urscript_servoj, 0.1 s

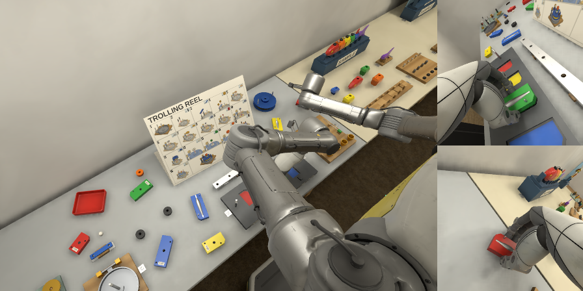R joints 23 36 -28 75 6 -80 89, 646 -498 19, -1 0 -100, 43 -90 0, 34, tips 14 25 134, 26 75 135, 7 76 135, -11 47 60. L joints 74 -3 -101 85 81 -102 -161, 432 -94 43, 0 0 -100, 2 -100 0, 34, tips 14 -25 134, 26 -75 135, 7 -75 135, -11 -47 60. Torso joints 865. Base. Camera 157 392 952, 47 -35 -81, -60 -80 -1
servoj([0.4017, 0.6320, -0.4919, 1.3013, 0.0965, -1.3951, 1.5535]) # right
rq_move(170) # right
set_thumb([0.014, 0.025, 0.134]) # right
set_index([0.026, 0.075, 0.135]) # right
set_middle([0.007, 0.076, 0.135]) # right
set_ring([-0.011, 0.047, 0.060]) # right
servoj([1.2830, -0.0604, -1.7667, 1.4806, 1.4214, -1.7835, -2.8019]) # left
rq_move(170) # left
set_thumb([0.014, -0.025, 0.134]) # left
set_index([0.026, -0.075, 0.135]) # left
set_middle([0.007, -0.075, 0.135]) # left
set_ring([-0.011, -0.047, 0.060]) # left
set_torso([0.865])
set_base([0.000, 0.000, 0.0000])

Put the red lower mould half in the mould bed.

servoj([0.4012, 0.6297, -0.4928, 1.3025, 0.0943, -1.3967, 1.5554]) # right
rq_move(207) # right
set_thumb([0.016, 0.048, 0.127]) # right
set_index([0.024, 0.062, 0.132]) # right
set_middle([0.007, 0.065, 0.131]) # right
set_ring([-0.011, 0.046, 0.061]) # right
servoj([1.2817, -0.0606, -1.7677, 1.4783, 1.4202, -1.7823, -2.8028]) # left
rq_move(207) # left
set_thumb([0.014, -0.049, 0.128]) # left
set_index([0.024, -0.062, 0.132]) # left
set_middle([0.006, -0.064, 0.132]) # left
set_ring([-0.011, -0.046, 0.060]) # left
set_base([0.000, 0.000, 0.0004])
